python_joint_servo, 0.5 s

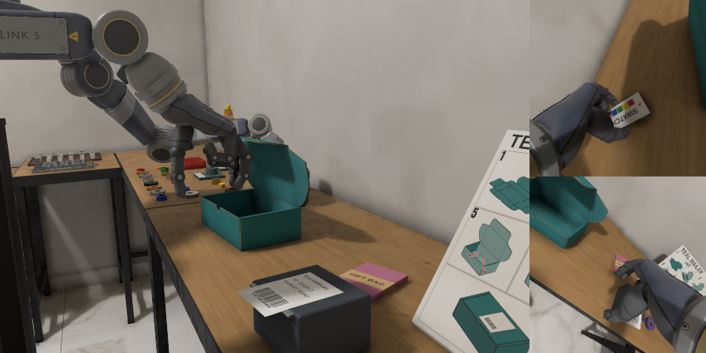R joints 68 96 -90 97 101 -52 -8, 514 -252 955, 1 -1 -100, 81 59 1, 73, tips 15 3 124, 24 91 125, 7 91 125, -10 40 66, -21 39 59. L joints 55 50 -59 66 60 -63 -25, 593 341 775, -2 -5 -100, -94 34 0, 30, tips 15 -15 125, 15 -78 125, 6 -44 74, -10 -40 66, -21 -39 60. Torso joints 514. Base. Camera 692 -899 1095, -14 97 -20, 99 14 -3
right.servo_j([1.185, 1.683, -1.569, 1.698, 1.759, -0.908, -0.148])
right.gripper.move(0.073)
right.move_thumb(0.015, 0.003, 0.124)
right.move_index(0.024, 0.091, 0.125)
right.move_middle(0.007, 0.091, 0.125)
right.move_ring(-0.010, 0.040, 0.066)
right.move_little(-0.021, 0.039, 0.059)
left.servo_j([0.955, 0.881, -1.027, 1.150, 1.042, -1.101, -0.443])
left.gripper.move(0.030)
left.move_thumb(0.015, -0.015, 0.125)
left.move_index(0.015, -0.078, 0.125)
left.move_middle(0.006, -0.044, 0.074)
left.move_ring(-0.010, -0.040, 0.066)
left.move_little(-0.021, -0.039, 0.060)
torso.move(0.514)
base.move(0.000, 0.000, 0.000)

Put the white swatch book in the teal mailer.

right.move_ring(-0.010, 0.040, 0.067)
left.gripper.move(0.014)
left.move_thumb(0.017, -0.041, 0.118)
left.move_index(0.018, -0.049, 0.118)
left.move_middle(0.006, -0.044, 0.069)
left.move_ring(-0.010, -0.040, 0.061)
left.move_little(-0.021, -0.039, 0.057)
